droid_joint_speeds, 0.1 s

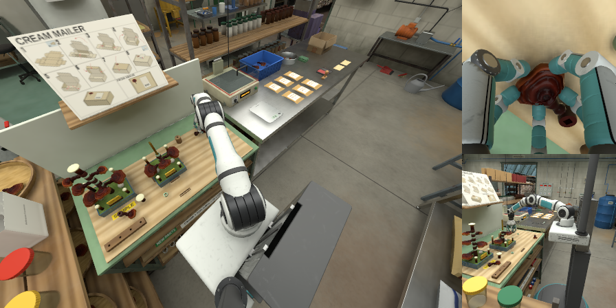R joints 29 72 48 0 59 -109, 691 -345 32, 0 0 -100, 16 99 0, 47, tips 0 -30 145, 31 -11 146, 19 27 146, -19 25 145, -30 -11 146. Torso joints 720. Base. Camera -8 130 856, 39 -43 -81, -74 -67 0

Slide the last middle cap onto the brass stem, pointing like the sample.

[0.00, 0.00, -0.01, 0.00, 0.01, 0.00, 0.80, 0.000, 0.000, 0.000, 0.000, 0.000, 0.000, 0.000, 0.000, 0.000, 0.000, 0.000, 0.000, 0.000, 0.000, 0.000, 0.000, 0.000, 0.000, 0.00]
